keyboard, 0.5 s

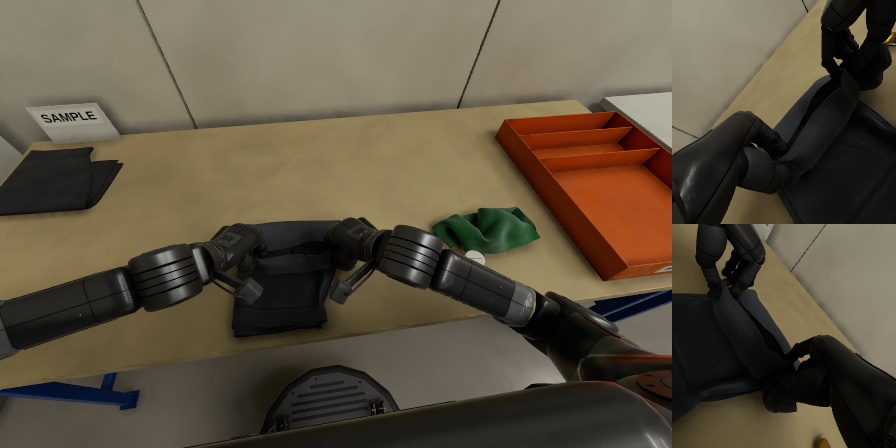R 14 501 280, -8 99 11, -57 -14 81, 0, tips 22 61 118, 21 75 125, 5 40 122, -13 57 121, -27 58 109. L -158 503 272, 5 99 13, -31 14 -94, 0, tips 15 -38 124, 22 -53 126, 5 -51 126, -12 -47 122, -27 -49 110. Base. Head -8 52. Camera 586, 0 81 59, 100 0 0

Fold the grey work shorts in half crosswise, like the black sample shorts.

R> d3 f34 s27 i1 q1 j1 L> d2 f34 s23 i2 e1
